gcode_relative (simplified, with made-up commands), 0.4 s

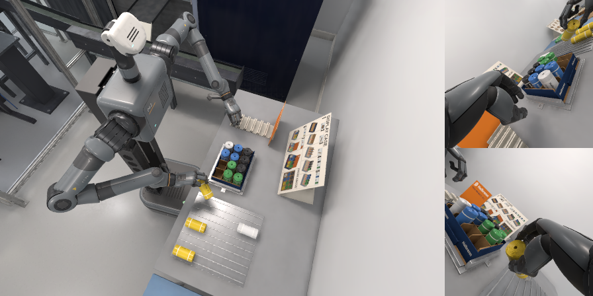R 343 -173 148, 59 12 -80, 74 32 60, 40, tips 16 19 123, 26 76 125, 6 76 124, -13 42 56. L 413 227 129, 30 -29 -91, -65 63 -42, 20, tips 17 -29 123, 25 -65 124, 6 -65 124, -13 -40 66. Base. Camera 535 -560 1275, -11 47 -88, 97 26 2

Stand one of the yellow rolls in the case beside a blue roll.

T1 G91 G1 X4.9 Y39.3 Z14.7 A13.9 B3.4 C-8.6 S25.5
